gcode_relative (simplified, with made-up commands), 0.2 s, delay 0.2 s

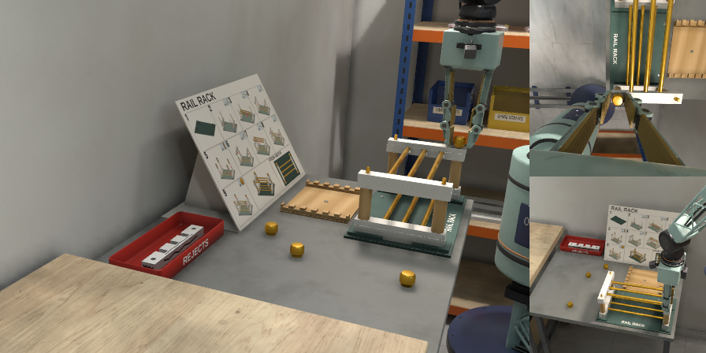R 395 -139 970, 0 0 -100, 25 -97 0, 37. Base. Camera 1700 452 1316, -69 -65 -32, -69 72 3

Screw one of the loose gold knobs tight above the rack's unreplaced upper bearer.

G91 G1 X0.0 Y0.0 Z0.0 A0.0 B0.0 C18.1 S36.7
